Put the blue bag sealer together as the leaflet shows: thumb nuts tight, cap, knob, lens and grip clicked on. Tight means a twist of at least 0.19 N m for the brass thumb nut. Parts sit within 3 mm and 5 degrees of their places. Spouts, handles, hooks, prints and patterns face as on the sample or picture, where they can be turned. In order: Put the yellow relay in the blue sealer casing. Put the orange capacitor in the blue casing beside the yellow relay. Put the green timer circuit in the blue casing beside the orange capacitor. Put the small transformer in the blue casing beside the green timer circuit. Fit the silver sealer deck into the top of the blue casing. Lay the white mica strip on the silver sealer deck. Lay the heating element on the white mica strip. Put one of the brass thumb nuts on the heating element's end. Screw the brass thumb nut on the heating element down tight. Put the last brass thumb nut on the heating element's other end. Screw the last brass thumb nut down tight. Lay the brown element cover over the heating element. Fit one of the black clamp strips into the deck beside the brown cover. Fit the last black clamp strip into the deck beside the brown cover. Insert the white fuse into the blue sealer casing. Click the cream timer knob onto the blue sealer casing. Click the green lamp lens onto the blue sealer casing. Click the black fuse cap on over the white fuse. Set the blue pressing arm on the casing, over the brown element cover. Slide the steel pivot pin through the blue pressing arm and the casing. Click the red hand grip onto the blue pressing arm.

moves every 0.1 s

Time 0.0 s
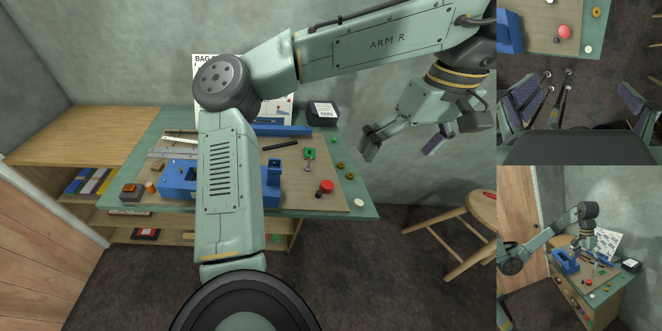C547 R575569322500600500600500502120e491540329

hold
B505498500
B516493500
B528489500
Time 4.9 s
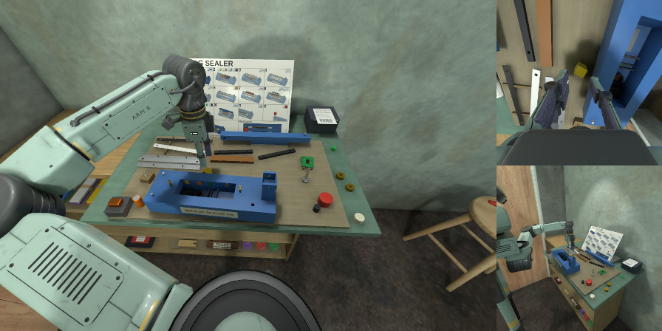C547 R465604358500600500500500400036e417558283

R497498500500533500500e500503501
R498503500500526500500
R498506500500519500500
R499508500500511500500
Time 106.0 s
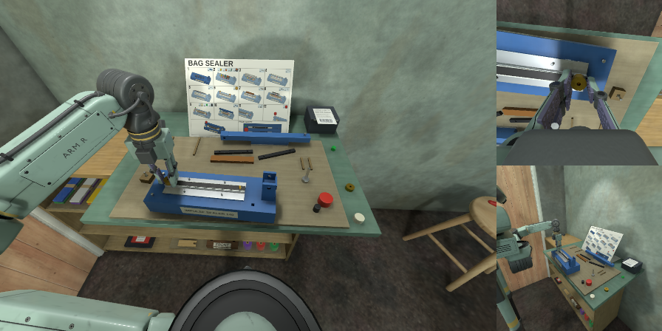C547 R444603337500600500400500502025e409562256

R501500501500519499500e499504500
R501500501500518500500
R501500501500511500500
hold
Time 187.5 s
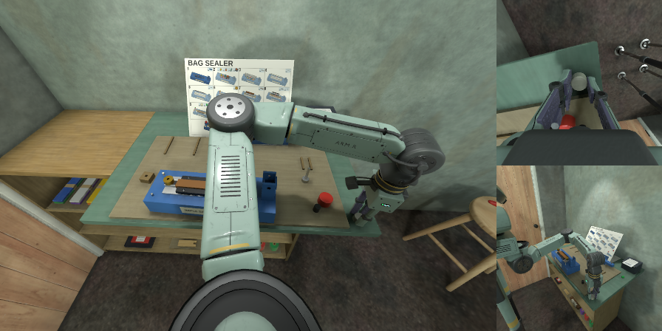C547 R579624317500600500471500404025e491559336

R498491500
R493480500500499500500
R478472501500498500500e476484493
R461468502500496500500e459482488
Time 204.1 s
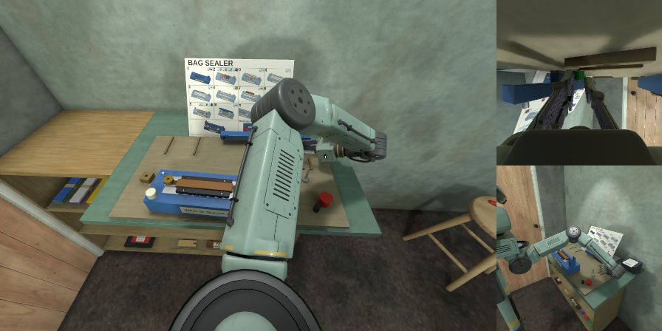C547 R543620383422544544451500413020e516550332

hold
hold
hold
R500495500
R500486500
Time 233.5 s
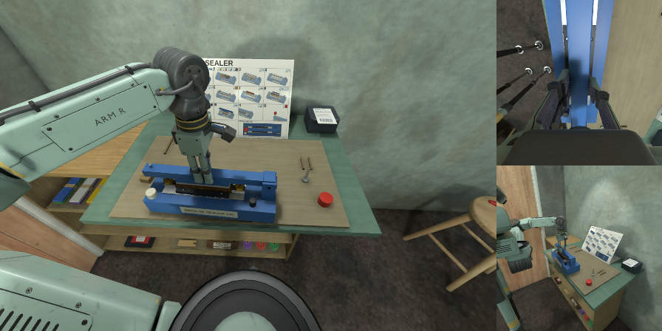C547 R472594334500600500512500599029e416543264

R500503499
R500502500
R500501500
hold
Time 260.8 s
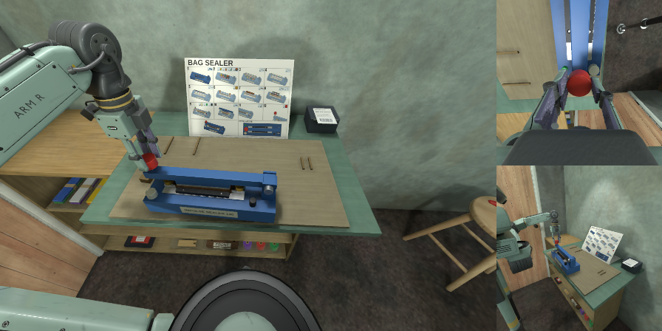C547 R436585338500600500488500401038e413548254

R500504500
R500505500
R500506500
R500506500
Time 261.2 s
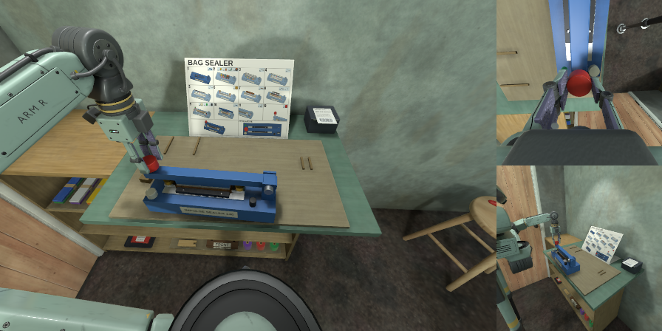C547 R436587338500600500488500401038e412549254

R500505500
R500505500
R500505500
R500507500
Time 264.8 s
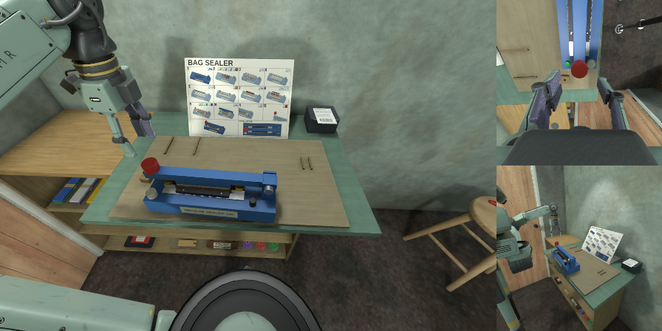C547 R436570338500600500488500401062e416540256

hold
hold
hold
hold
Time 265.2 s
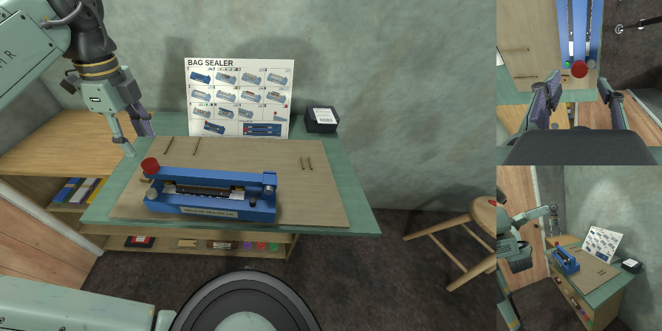C547 R436570338500600500488500401062e416540256

done
